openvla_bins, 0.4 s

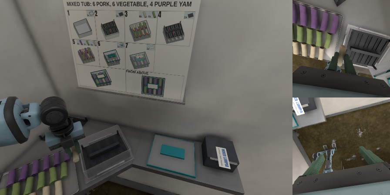R 410 263 259, 0 82 57, 97 14 -20, 110. L -283 213 530, 0 83 56, 85 -29 43, 19. Base. Head 14 35. Camera 1387, 0 -82 -57

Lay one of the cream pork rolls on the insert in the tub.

128 128 128 128 128 128 255 136 115 176 128 131 130 41 128 128 128 128 128
